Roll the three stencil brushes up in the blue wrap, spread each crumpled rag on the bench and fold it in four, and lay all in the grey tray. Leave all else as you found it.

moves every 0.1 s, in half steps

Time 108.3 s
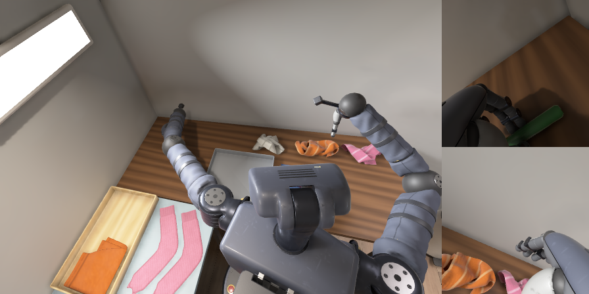C551 R593672406500600500546500589096t515488623i521606624m504606625r487607622l472604602e628661329 L392737467500600500599500488015t515470624i523439626m506440625r490460566l478461560e428664387

Lt500496500i500505500m500505500
Lt500499500i500502500m500501500
Lt500493498i500503498m500503498r500500499l501500499
Lt501486496i499506498m499505497r500500497l501500497
Lt502482494i499508497m499508496
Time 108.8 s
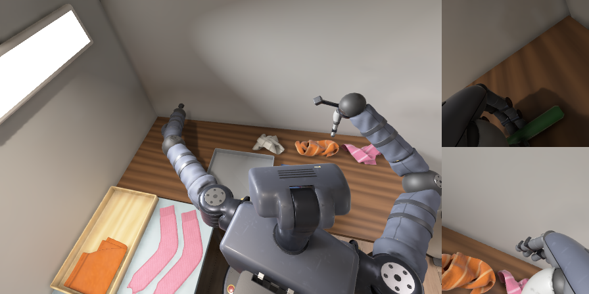C551 R593672406500600500546500589096t515488623i521606624m504606625r487607622l472604602e628661329 L392737467500600500599500488012t515468624i524441625m506441625r490460564l479461558e428664387

Lr500500497l501500497
Lt502483495i498509497m500509497r500500497l501500497
Lr500500497
Lr500500497l500500498
Lt502483494m499508496r500500497l500500498
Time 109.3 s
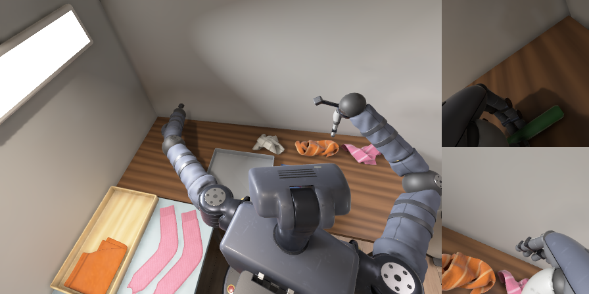C551 R593672406500600500546500589096t515488623i521606624m504606625r487607622l472604602e628661329 L392736467500600500599500488011t515468624i523442626m507442626r490460560l479461554e428664387

hold
L500494498r500499498l500499498
L500482498
L502466494
L508454492r499499499l500499499e477466485
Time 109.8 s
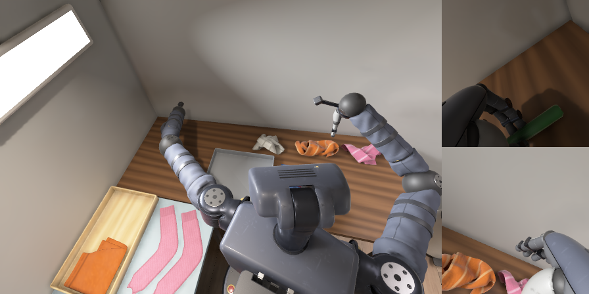C551 R593672406500600500546500589096t515488623i521606624m504606625r487607622l472604602e628661329 L392733466500600500599500488011t515468624i523441626m506442625r491459558l479460552e426662386

L513450486500502500500
L519456485500506500500
L527462481500510500500t501483494r500499499l500499499
L541468476500518500500
L557470466500522500500
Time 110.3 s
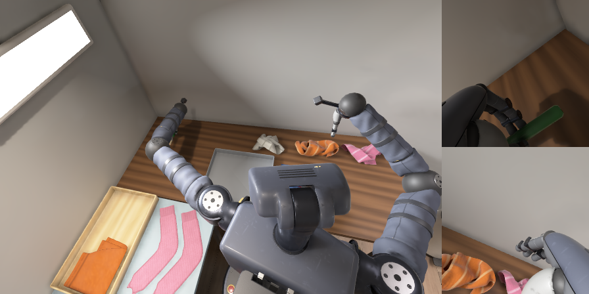C551 R593672406500600500546500589096t515488623i521606624m504606625r487607622l472604602e628661329 L400721461499600500598501478011t515468624i523442626m506442625r490458556l478458551e417655378

L572472457500524500500r500499499
L584474453500524500500
L592476449500524498500
L598480448498524498500
L598484448498524500500
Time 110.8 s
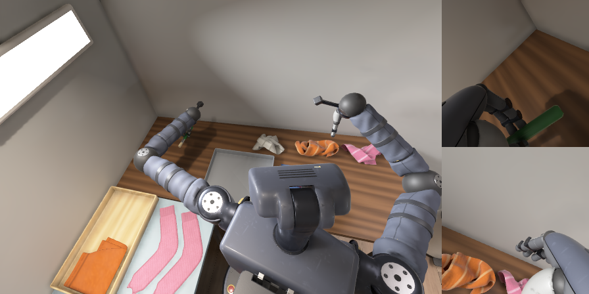C551 R593672406500600500546500589096t515488623i521606624m504606625r487607622l472604602e628661329 L423715448499600501591501457011t515468624i523442626m506442625r490457556l478458551e407656367

L596488452498526500500
L590494453498526498500
L586496457498528498500
L584498459498528500500
L584498459498530500500
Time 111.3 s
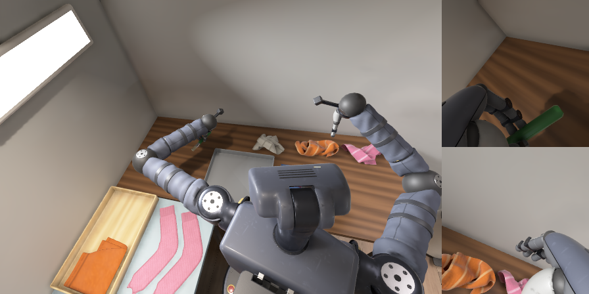C551 R593672406500600500546500589096t515488623i521606624m504606625r487607622l472604602e628661329 L447713436499600500577501436011t515468624i523442626m506442625r490457556l478458551e407656366

L586498459498530498500
L586496461500530498500
Re502500500 L584498461500530500500e517488521
L584498461498530500500e521484525
L584498461498530500500
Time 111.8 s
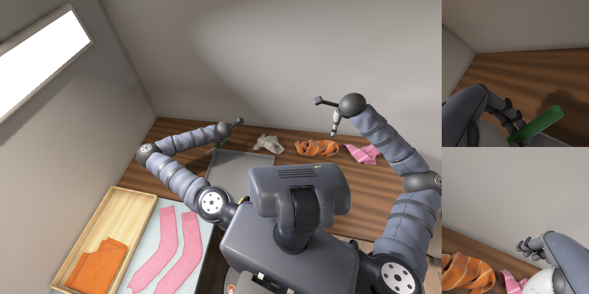C551 R593672406500600500546500589096t515488623i521606624m504606625r487607622l472604602e628661329 L469712426499600500556500417011t515468624i523442626m506442625r490457556l478458551e410654370

L584500459500530500500
L584498459500528498500
L584498459500528498500
L584500457500528500500e541484540
L582500457498528500500e547482540
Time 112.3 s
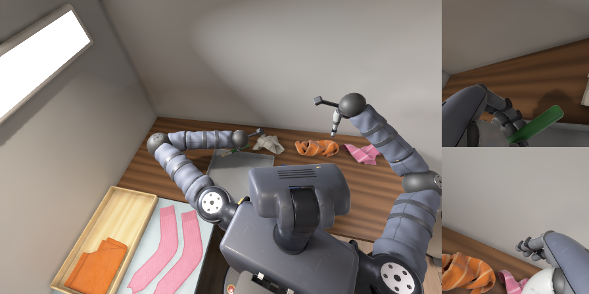C551 R593672406500600500546500589096t515488623i521606624m504606625r487607622l472604602e628661329 L492713415499600501533501406011t515468624i523442626m506442625r490457556l478458551e419651380

L582500457498526500500e554484542
L582500455500524500500e562488544
L582502451500524500500e568488545
L582504451500524498500e573490541
L582506451498524498500e575492537
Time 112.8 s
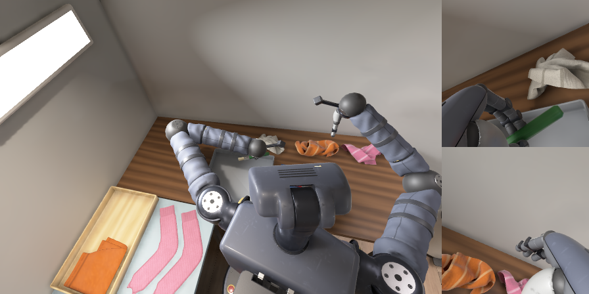C551 R593672406500600500546500589096t515488623i521606624m504606625r487607622l472604602e629661329 L511713404500600501513501401011t515468624i523442626m506442625r490457556l478458551e437648392

L580504453498524500500e579498533
L578504453500524500500e581496529
L578506453500524500500e585498525
L576508451500524500500e583500521
L574508453500520498500e583502515
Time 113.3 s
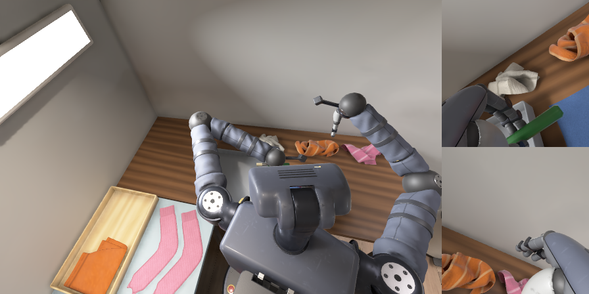C551 R594672406500600500546500589096t515488623i521606624m504606625r487607622l472604602e628661329 L534715390499600500489500401011t515468624i523442626m506442625r490457556l478458551e459647399

L572510453500514498500e588506511
L570514453500510500500e592508507
L568518453500508500500
L566522454500506500500
L564526454500508498500
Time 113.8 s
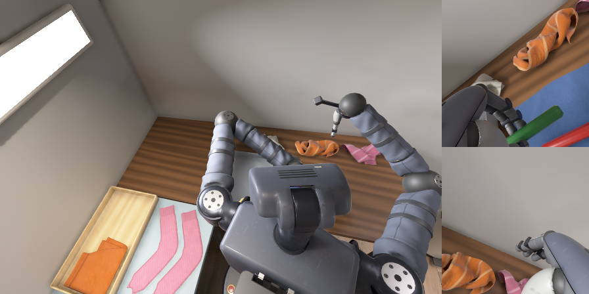C551 R594672406500600500546500589096t515488623i521606624m504606625r487607622l472604602e628661329 L553720378499600500480500402011t515468624i523442626m506442625r490457556l478458551e484650401

L564530454500508498500e581522487
L562532452500508500500e583520481
L554528458500506500500
L541522468500504500500
L525516481500504500500
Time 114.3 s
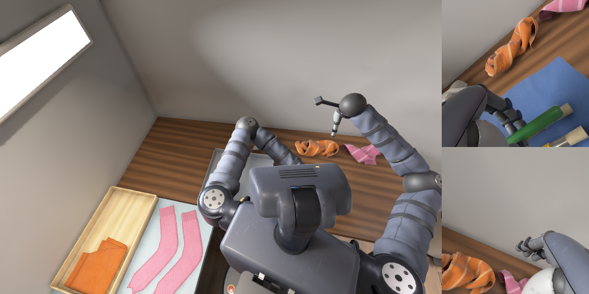C551 R594672406500600500546500589096t515488623i521606624m504606625r487607622l472604602e628661329 L567727368499600501475500403011t515468624i523442626m506442625r490457556l478458551e503656396

L510506492
hold
hold
hold
L498502500
L498506500
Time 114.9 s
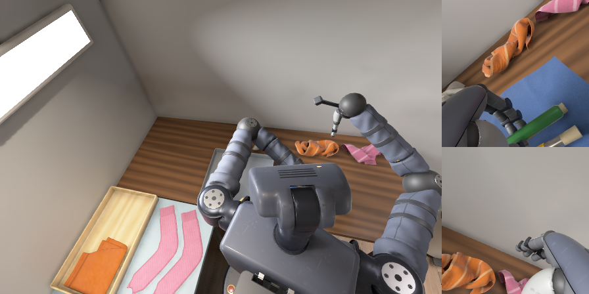C551 R594672406500600500546500589096t515488623i521606624m504606625r487607622l472604602e628661329 L567728367500600501474500403011t515468624i523442626m506442625r490457556l478458551e505657396

L498510500
L498512500
L498514500
L498512500
L498510500
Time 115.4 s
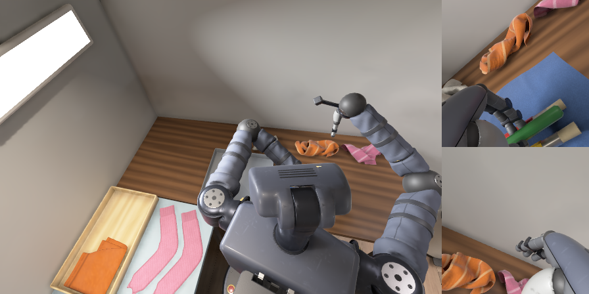C551 R594672406500600500546500589096t515488623i521606624m504606625r487607622l472604602e628661329 L567731367500600501474501403011t515468624i523442626m506442625r490457556l478458551e505659396

L498508500500502500500
hold
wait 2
Lt500492498i499505498m500504498
Lt499500500i500501500m500501500
Lt500501500i500498500m500499500
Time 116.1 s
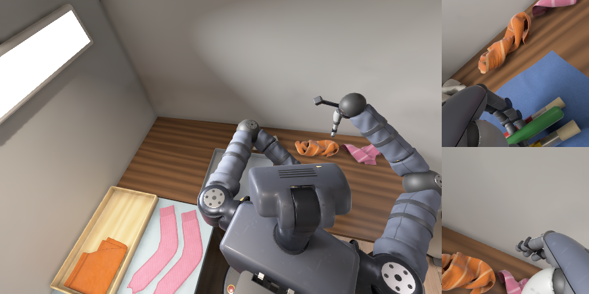C551 R594672406500600500546500589096t515488623i521606624m504606625r487607622l472604602e628661329 L567732367500600501473500404013t515469624i523441625m506441625r490457556l478458551e504660396

Lt500502500i500497500m500497500
Lt500503500i500496500m500496500
Lt500506500i500493500m500492500r500501502l500501501
Lt500503500m500494500r500502506l501503503
Lr500501505l500501504
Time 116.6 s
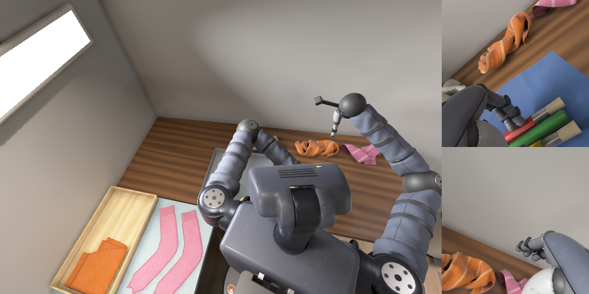C551 R594672406500600500546500589096t515488623i521606624m504606625r487607622l472604602e628661329 L567732367500600501473500404026t515474624i523434626m506434626r490459558l478459552e504660396

Lr500501503l500501503
Lr500500502l500501505
Lr500500502
Lr500500502l501500504
Lr500500502l501500502
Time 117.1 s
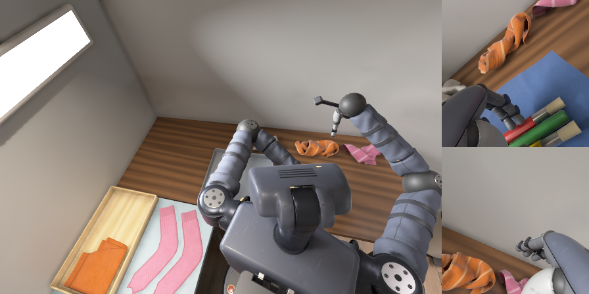C551 R594672406500600500546500589096t515488623i521606624m504606625r487607622l472604602e628661329 L567732367500600501473500404026t515474624i523433626m506433626r490459563l479461559e504660396

Lr500500502
Lr500500502
L500496500r500500502
L498486500
L498474500
L496466502e494476504
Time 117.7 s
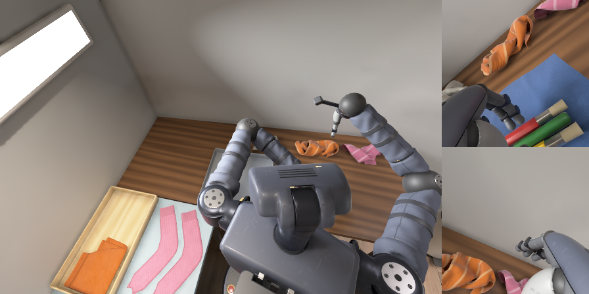C551 R594672406500600500546500589096t515488623i521606624m504606625r487607622l472604602e628661329 L567728367500600500473500404026t515474624i523433626m506433626r490459566l479461560e504658396

L494462504e490472504
L492466506e486476505
L490472508500504500500t500502500i500498500m500498500e480478507
L483478513500506500500
L475480521500508500500t500503500i500497500m500497500
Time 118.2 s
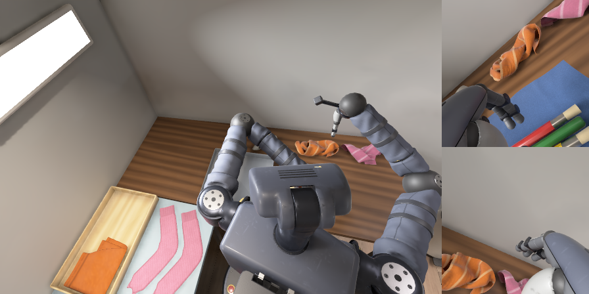C551 R594672406500600500546500589096t515488623i521606624m504606625r487607622l472604602e628661329 L564721369500600501471501404029t515475624i523431626m506431626r490459566l479461560e499652398

L465484527500510500500
L455484534498512500500t501503500i500497500m500497500
L446484542500510500500
L438486548500510500500t500503500i500497500m500497500e398480508
L432488553500510500500e384480502
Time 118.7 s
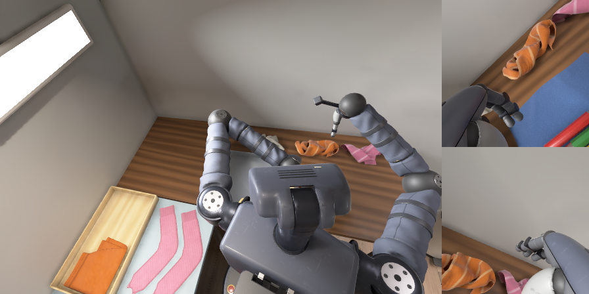C551 R594672406500600500546500589096t515488623i521606624m504606625r487607622l472604602e628661329 L550716381500600500461500408037t515479624i523427626m507427626r490459566l479461560e478648401

L426490559500510500500t500504500i500496500m500496500e370488493
L418492565500510500500t500503500e363494479
L422496561500508500500t500503500
L438498548500506500500
L461500531500504500500
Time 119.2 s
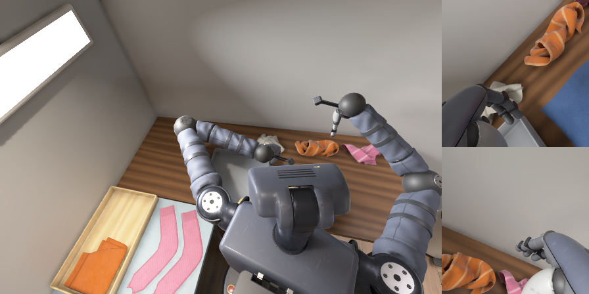C551 R593672406500600500546500589096t515488623i521606624m504606625r487607622l472604602e628661329 L531715395500600500454500411044t515483624i523424626m507424626r490459566l479461560e445647395

L483498513
L498498504
hold
hold
R500494500 L500496500
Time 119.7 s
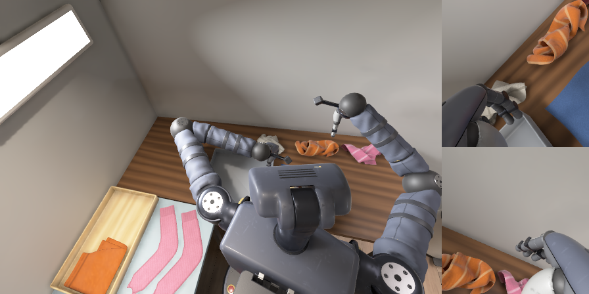C551 R594672406500600500546500589096t515488623i521606624m504606625r487607622l472604602e628661329 L530715396500600500454500411045t515483624i523424626m507424626r490459566l479461560e441647394

R500482500e502480500 L500482500e502478500
R500466500e502464500 L500464500e502462500
R500452498e500452500 L500452498e500454500
R500450498e500452500 L500452498e500454500
R498454500e500456500 L500456500e500456500
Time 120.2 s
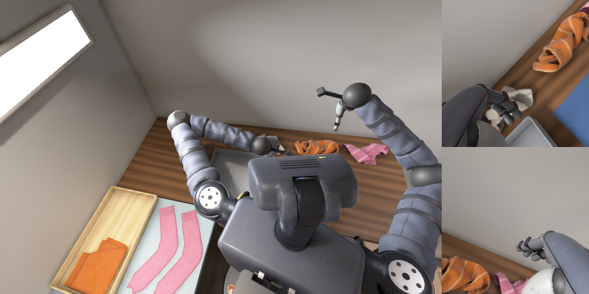C551 R594661406500600500546500589096t515488623i521606624m504606625r487607622l472604602e629651329 L530704396500600500454500411045t515483624i523424626m507424626r490459566l479461560e441638394

R500466500e500464498 L500468500e502462502
Re502480498 L500484500
hold
hold
hold
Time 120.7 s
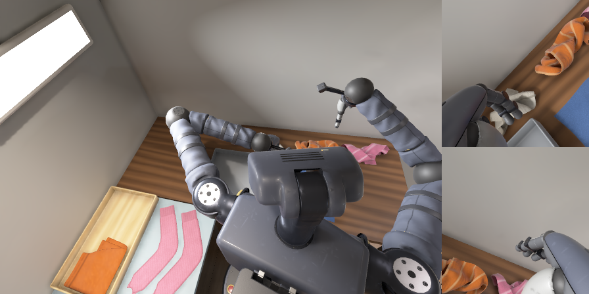C551 R594658406500600500546500589096t515488623i521606624m504606625r487607622l472604602e629647329 L530701396500600500454500411045t515483624i523424626m507424626r490459566l479461560e442633394

hold
hold
R500498500 B500500503
B500500510
B500500519
B500500527
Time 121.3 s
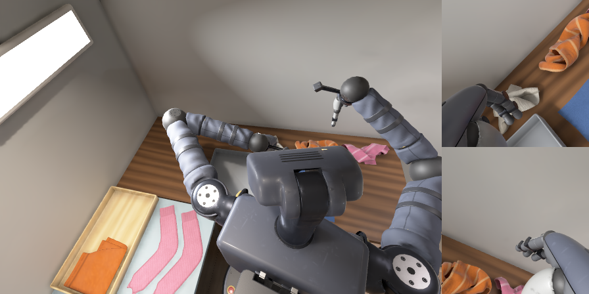C551 R589658409500600500543500590096t515488623i521606624m504606625r487607622l472604602e627647332 L526701397500600500457500410045t515483624i523424626m507424626r490459566l479461560e439633392

R496500500 L496500500 B500500534
R496500500 B500500541
B500500548
B500500554
B500500560
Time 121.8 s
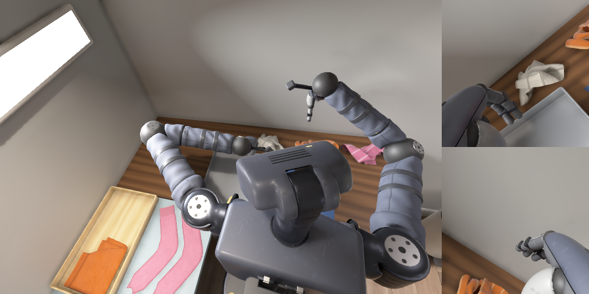C551 R565658419500600500527500596096t515488623i521606624m504606625r487607622l472604602e617647349 L505701396500600500473500404045t515483624i523424626m507424626r490459566l479461560e421633378

R498498500 B500500565
L498498500 B500500570
R498498500 B500500574
B500500578
B500500581
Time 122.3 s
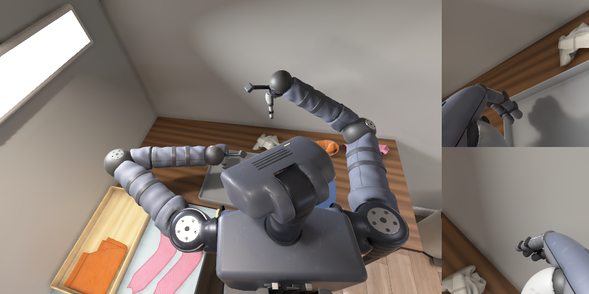C551 R525658427500600500500500600096t515488623i521606624m504606625r487607622l472604602e595647373 L473701389500600500500500400045t515483624i523424626m507424626r490459566l479461560e398633349

L500500498 B500500583
B500500585
R500500498 B500500586
B500500586
B500500585
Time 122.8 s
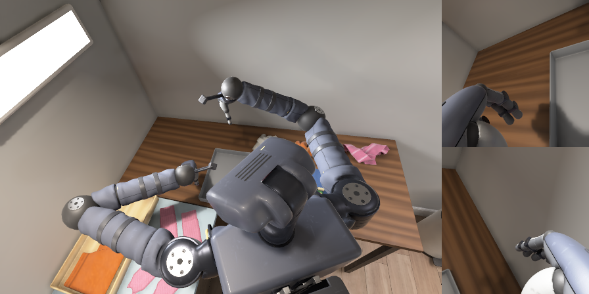C551 R482658424500600500472500596096t515488623i521606624m504606625r487607622l472604602e561647392 L443701372500600500528500404045t515483624i523424626m507424626r490459566l479461560e381633309

B500500583
B500500581
B500500578
B500500574
B500500570
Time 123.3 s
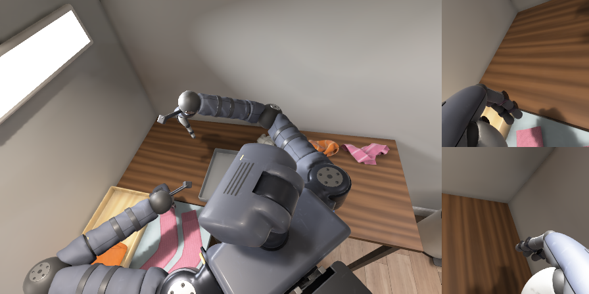C551 R438658405500600500443500582096t515488623i521606624m504606625r487607622l472604602e526647400 L417701344500600500557500418045t515483624i523424626m507424626r490459566l479461560e378633268

B500500565
B500500560
B500500553
B500500547
R502500502 B500500540
